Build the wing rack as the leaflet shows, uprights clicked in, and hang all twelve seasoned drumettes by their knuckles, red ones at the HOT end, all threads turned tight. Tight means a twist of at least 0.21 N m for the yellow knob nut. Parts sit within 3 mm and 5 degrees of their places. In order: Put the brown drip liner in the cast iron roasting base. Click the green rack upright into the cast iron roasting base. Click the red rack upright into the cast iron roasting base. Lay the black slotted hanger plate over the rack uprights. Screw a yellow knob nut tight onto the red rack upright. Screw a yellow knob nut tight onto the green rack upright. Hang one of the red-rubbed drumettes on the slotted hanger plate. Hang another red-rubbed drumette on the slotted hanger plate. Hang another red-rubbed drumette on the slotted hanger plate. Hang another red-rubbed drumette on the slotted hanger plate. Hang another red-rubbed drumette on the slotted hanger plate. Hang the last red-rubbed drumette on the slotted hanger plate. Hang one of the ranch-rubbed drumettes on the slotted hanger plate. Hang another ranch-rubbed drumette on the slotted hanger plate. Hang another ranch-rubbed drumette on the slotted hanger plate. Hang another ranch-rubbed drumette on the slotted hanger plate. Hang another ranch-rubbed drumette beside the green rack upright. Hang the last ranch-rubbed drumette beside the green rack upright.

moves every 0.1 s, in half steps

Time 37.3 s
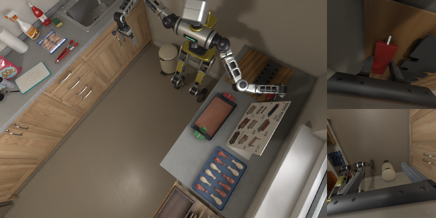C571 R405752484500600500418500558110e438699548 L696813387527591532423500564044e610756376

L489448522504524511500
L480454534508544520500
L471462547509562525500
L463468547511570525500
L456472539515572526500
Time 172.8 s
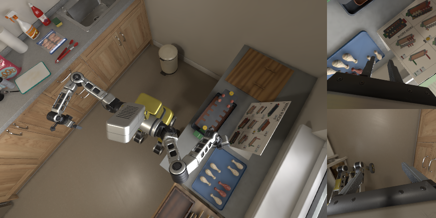C571 R305778316500600500412500548110e331726384 L578778271554582481584450523037e499706237

L483540385467464511500e443510481
L487542386466464505500e449514482
L489544387465462502500
L491546387461460501500
L492550390459458501500
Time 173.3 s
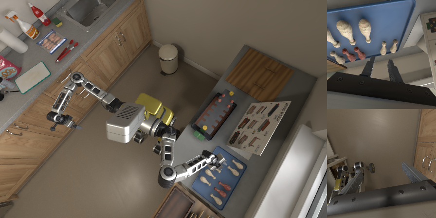C571 R305778316500600500412500548110e331726384 L575790240558577474570469564037e485711231

L491552393458460503500
L490550399457462507500
L492540418463470508500
L494528443474480508500
L499514469485490505500
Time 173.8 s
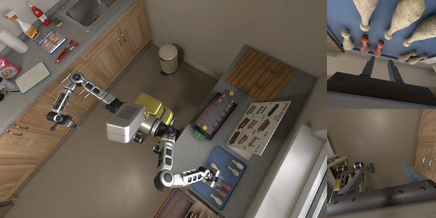C571 R305778316500600500412500548110e331726384 L573802216563571469546498589037e482718227

L501504488
hold
hold
hold
L500510502502508500500
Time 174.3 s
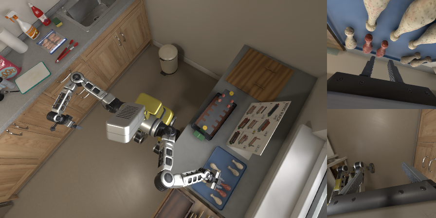C571 R305778316500600500412500548110e331726384 L573803215563570467546500589037e482719227

L498524502502514500500
L500546502500512500500e513544478
L500560502500506500500
L500554500
L498536500500502500500
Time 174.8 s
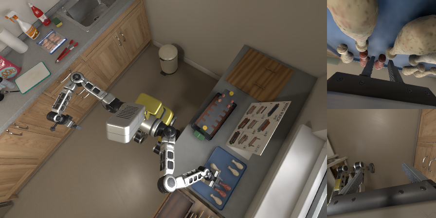C571 R305778316500600500412500548110e331726384 L573815215561571463552500585037e484730221

L500516502
hold
L500500500
L500500500500500500463
hold
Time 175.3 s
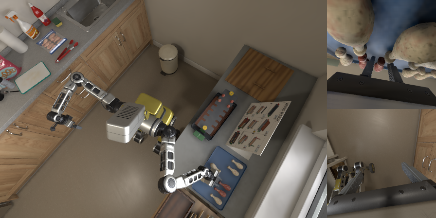C571 R305778316500600500412500548110e331726384 L573816215560571463553500585024e485733221

hold
hold
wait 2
L500484500
L500466500
L499450506502500498500
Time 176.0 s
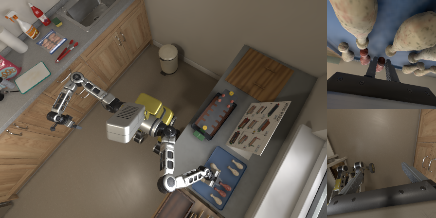C571 R305778316500600500412500548110e331726384 L573813215560571463553500585024e484729222

L500442518509504498500
L504444548524510493500
L508454582542516487500
L508462602555522486500e488486509
L509466615560526489500
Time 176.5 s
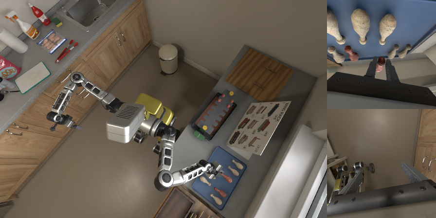C571 R305778316500600500412500548110e331726384 L574799234562576479563468571024e481720226

L510468619561526491500
L510470619561526493500
L512470618560528497500
L514470618561530502500
L516472619562530506500
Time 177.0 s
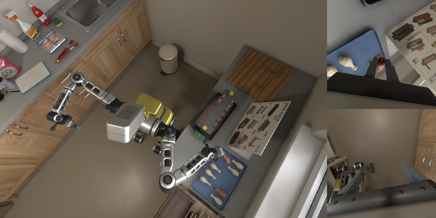C571 R305778316500600500412500548110e331726384 L577790267562578507576439522024e485724224

L518472619562530508500e559524493
L523474618559530509500
L525476616559530513500
L529478615560528516500
L533480616557526519500
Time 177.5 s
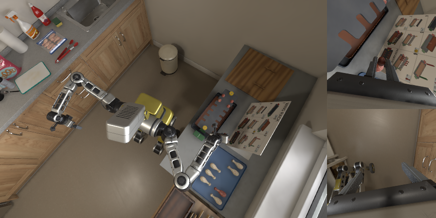C571 R305778316500600500412500548110e331726384 L583784299557575534582452468024e505732224

L535482617557526521500
L538484615556524523500
L536486611552522524500
L533490600546520523500
L524492573535514518500
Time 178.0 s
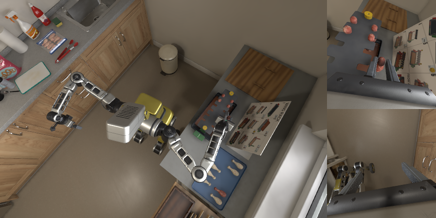C571 R305778316500600500412500548110e331726384 L592780329550566556578494438024e529742233

L515496544522508511500
L506498520511504505500
hold
L500500500
hold
L500500502
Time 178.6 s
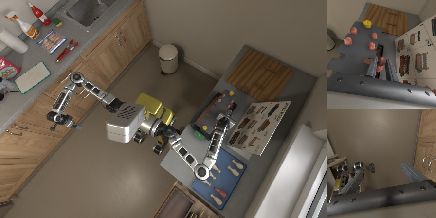C571 R305778316500600500412500548110e331726384 L594780333549563560576501436024e533744236

L492500506
L482500514498498500500
L475500521
L470502524
L475502519
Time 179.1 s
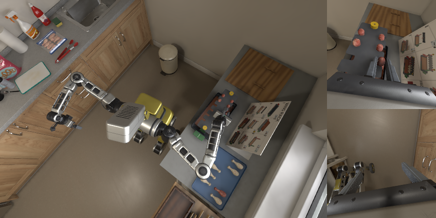C571 R305778316500600500412500548110e331726384 L588780337549564559577500436024e535744237

L482504514
hold
L497502503500500502500
L500500500
hold
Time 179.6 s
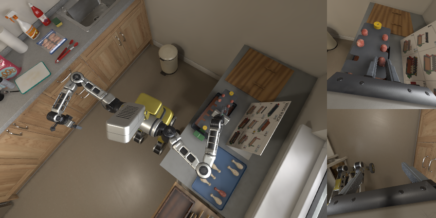C571 R305778316500600500412500548110e331726384 L586780339548564559577501436024e536745238

L500500498500500500510
hold
hold
hold
L500498500
L500484500
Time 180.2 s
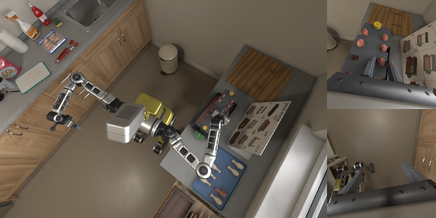C571 R305778316500600500412500548110e331726384 L586780339548564559577501436034e535744238

L500470500
L498468491495498497500
L496472474489496493500
L491484441478490487500
L486496409465482482503
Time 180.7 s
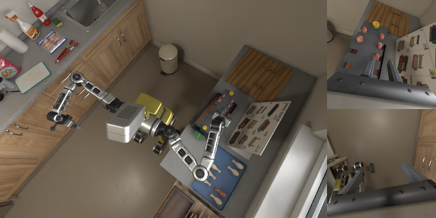C571 R305778317500600500412500548110e331726384 L585773329550568554580487441035e531743235

L484506390455478480500
L481512383453476479500
L480518381451474481500
L480522379451472483500
L482524381451472483500
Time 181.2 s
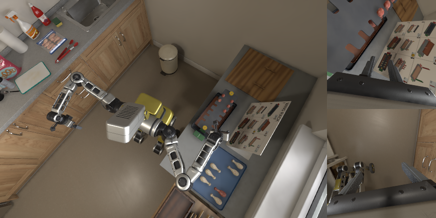C571 R305778316500600500412500548110e331726384 L580777297554577534584452475037e508738223

L482526381450472485500
L480528381450472487500
L478528380449472489500
L480530381447472490500
L479530383446474492500
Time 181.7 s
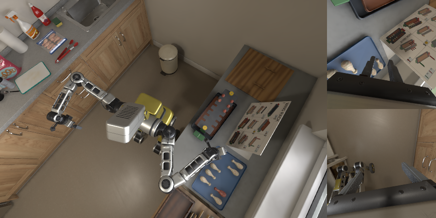C571 R305778316500600500412500548110e331726384 L575785265558581511578442523037e484738219

L479532383448474494500
L479532383448474496500
L481534383447476498500
L481534383447478500500
L479534383446480504500
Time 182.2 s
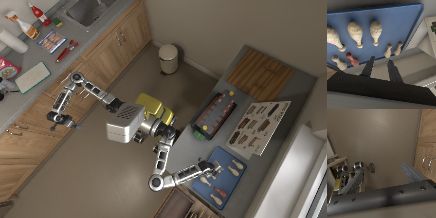C571 R305778316500600500412500548110e331726384 L570794232560578484566462565037e469738221

L479534385445480506500
L480532389447482508500
L482530399453486510500
L486522425463490508500
L492514453476494505500
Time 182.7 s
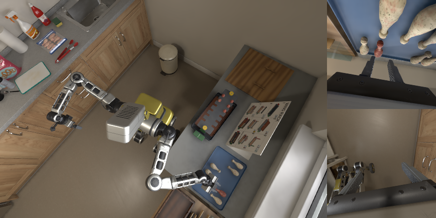C571 R305778316500600500412500548110e331726384 L565802207559571461557498582037e465739222

L497506479
hold
L500500500
hold
L500502500500500500500
L500514500
L500530502
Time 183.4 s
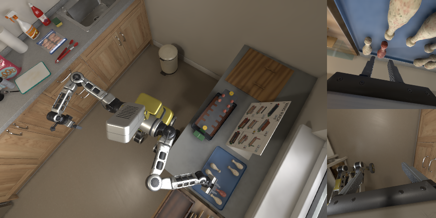C571 R305778316500600500412500548110e331726384 L565804205559570460556500583037e465740222

L500548502500498500500
L500558500
L500548500500498500500
L498532500
L498516502
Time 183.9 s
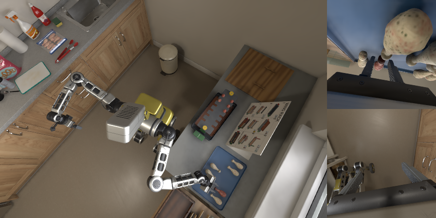C571 R305778316500600500412500548110e331726384 L565816205559570461555500584037e465750220

hold
L500500500
L500498500502500502463
hold
L500500500500500500500
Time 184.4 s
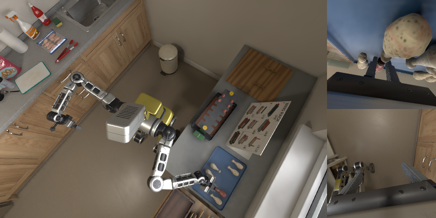C571 R305778316500600500412500548110e331726384 L565816206559571461555500583024e466750220

hold
hold
hold
L500480498
L500462500
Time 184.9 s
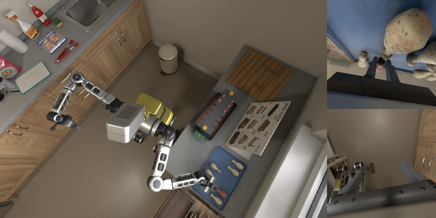C571 R305778316500600500412500548110e331726384 L565814205559571461555500583024e465749220

L498450510502504500500
L495448523506510501500e503452507
L485456556513528505500e520462502
L477468591521546509500e540476495
L470476614524556512500e564482490
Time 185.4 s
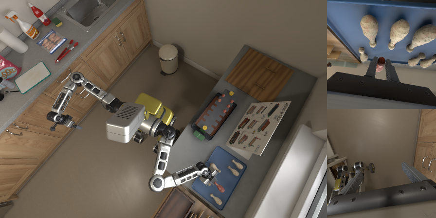C571 R305778316500600500412500548110e331726384 L561802220545578457575494566024e469739221

L464482623524560512500e586486491
L460482624522560513500
L458480624521556517500
L454476621522550519500
L450472620522546521500e594468521
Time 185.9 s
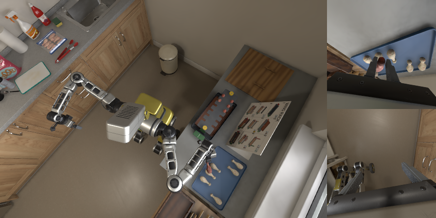C571 R305778316500600500412500548110e331726384 L549796253510591460598498520024e495736220

L447468617521542523500e580442535
L443466616521538523500e568456534
L441466616522534521500e556464533
L439464613522530519500e552476532
L443464616523528515500
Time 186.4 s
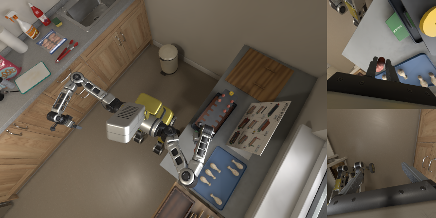C571 R305778317500600500412500548110e331726384 L533787284482596479598516489024e513725229

L451464618524528510500
L468468624527528500500
L487474628529530490500
L514482630533530481500
L537486627537532472500
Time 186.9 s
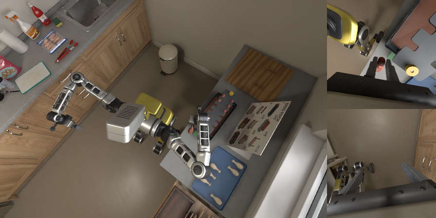C571 R305778316500600500412500548110e331726384 L529780317488599508594514468024e530726239

L561490618541532462500
L578494610544532459500
L589498604547532457500e529506527
L596498600549530458500e537524527
L598498592552526460500e536536522
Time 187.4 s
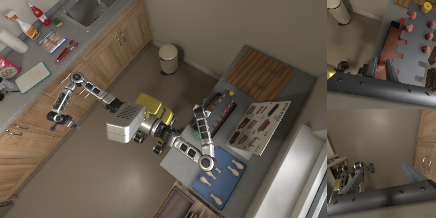C571 R305778316500600500412500548110e331726384 L551780345530584544583499445024e540728248

L593498580549522464500
L568496561539514472500
L545498539527508481500
L524496520514504491500
hold
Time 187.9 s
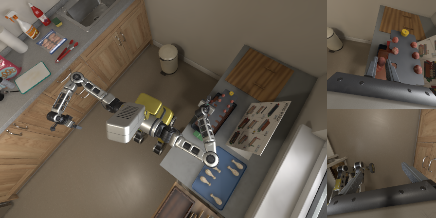C571 R305778316500600500412500548110e331726384 L564780357548564560577501437024e546737253

hold
L500500500500500498500
hold
hold
L510500492500502500500
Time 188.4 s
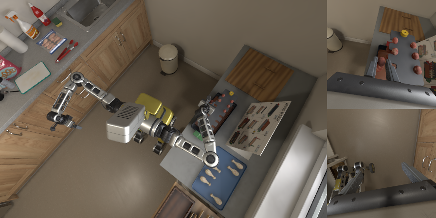C571 R305778316500600500412500548110e331726384 L564780357549564560577500437024e546737253

L520502482
L528500478
L530500474
L526502477
L516504485
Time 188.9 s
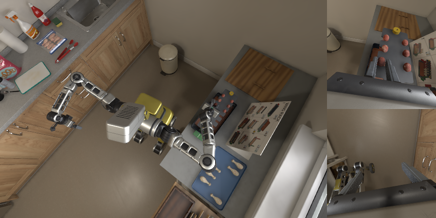C571 R305778316500600500412500548110e331726384 L571780351549564559577500436024e540730248

L508502494
L502500498
hold
hold
L500500500500500500510
hold
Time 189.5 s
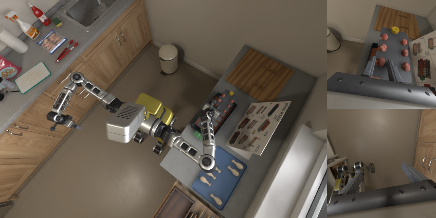C571 R305778316500600500412500548110e331726384 L572780350549564559577500436034e539730247

hold
hold
L500490500
L500470500
L506456493500504502500
L513454480501510504500e476472490
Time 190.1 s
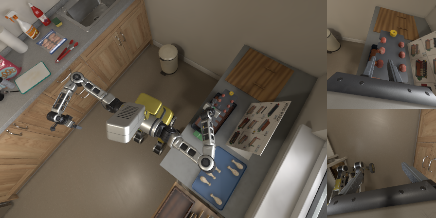C571 R305778316500600500412500548110e331726384 L573775350550564559576501435034e538728247

L524464456502522509500
L539478427503536515500
L546498406499546522500
L545518393493548529500
L536528385492550535503
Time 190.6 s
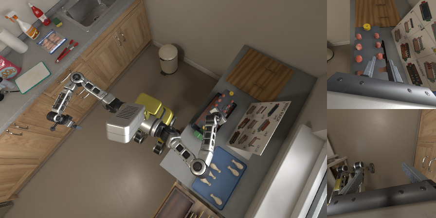C571 R305778316500600500412500548110e331726384 L582771329555573540549510414034e527720241

L525526381493552539500
L513526380492550543500
L502532382493546548500
L492538383496542552500
L485540384498536555500
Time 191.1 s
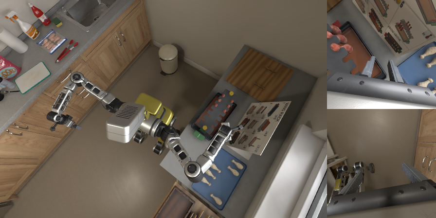C571 R305778316500600500412500548110e331726384 L585780297530594515501516401037e519718237

L483540385502532556500
L481542385506530557500
L477540386508530555500
L476538388510530554500
L476536390512530548500
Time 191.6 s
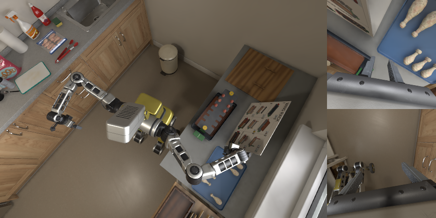C571 R305778316500600500412500548110e331726384 L580790266484597519464513407037e521723234

L476536390511532543500
L475538392508532537500
L477540401505532532500
L481536420501528523500
L486528445497518514500
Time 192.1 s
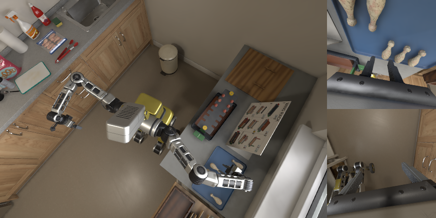C571 R305778316500600500412500548110e331726384 L574800239462585535436503423037e527734234

L493518470496508507500
L497508487
hold
L500500500498500500500
hold
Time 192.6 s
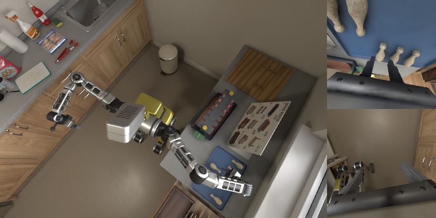C571 R305778316500600500412500548110e331726384 L573803235460585535433500426037e528735234

hold
L504512499
L506526499500498500500
L506546501
L502560498500498500500
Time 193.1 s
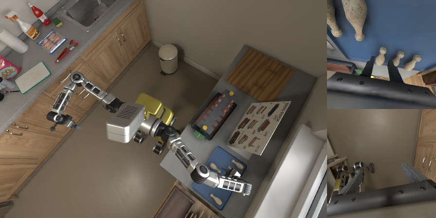C571 R305778316500600500412500548110e331726384 L574808235460585535434500425037e530739234

L502552500
L500534500
L500514500
L500504500
hold
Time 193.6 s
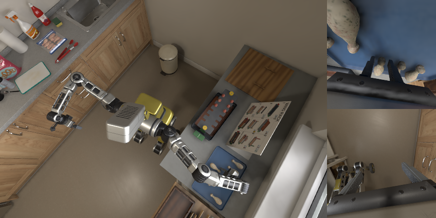C571 R305778316500600500412500548110e331726384 L574816235460585535434500425037e532743235

L500500500500500500463
hold
hold
hold
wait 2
L500482500
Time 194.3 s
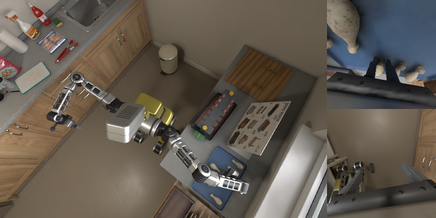C571 R305778316500600500412500548110e331726384 L574816235460585535434500425024e532743235

L500462500
L500446508503498495500
L503440523507492489500
L506446557516480473500
L510456590526470457500
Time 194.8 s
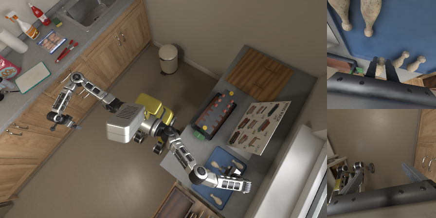C571 R305778316500600500412500548110e331726384 L575803241466587537441511420024e525735232

L513462607529464445500
L515468614528460439500
L517470617523460435500
L517470617519460435500
L515470614513460433500
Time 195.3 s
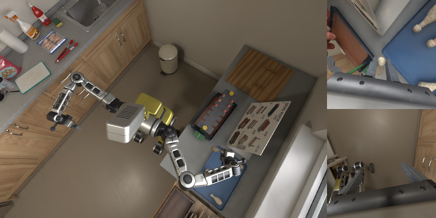C571 R305778316500600500412500548110e331726384 L578794271500587550491550414024e510735224

L517470615509462432500
L518470613505464431500
L518470613501464431500
L518468611499466430500
L520468609495466429500
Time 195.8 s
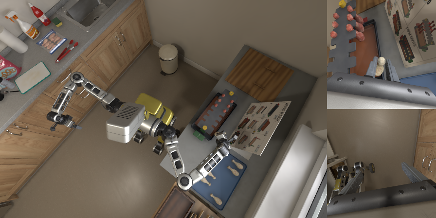C571 R305778316500600500412500548110e331726384 L583786301534574558550538422024e509738223

L520470603493468431500
L516472594491472439500
L509478570494480456500
L506486544496488472500
L504494519499494485500
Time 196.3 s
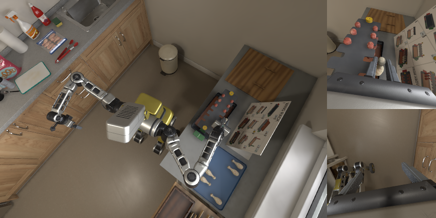C571 R305778316500600500412500548110e331726384 L586780322552557563576502435024e518734228

hold
L500500500
hold
L500500502
L492500508
L482502516498500500500
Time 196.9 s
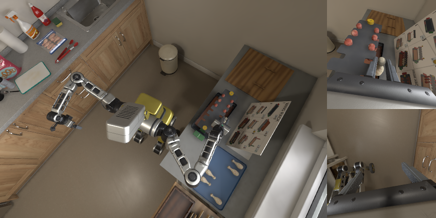C571 R305778316500600500412500548110e331726384 L586780323553556564577501436024e519735228

L474500523
L470500524
L475502519
L482506514
hold
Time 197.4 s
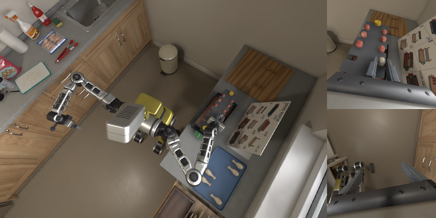C571 R305778316500600500412500548110e331726384 L579780329553556564577500436024e521738229

hold
hold
L500500500500500500510
hold
hold
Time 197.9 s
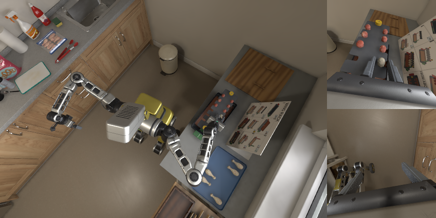C571 R305778316500600500412500548110e331726384 L579780329553556564577500436034e521738229

hold
L500484500
L500456500
L498436500
L498432500
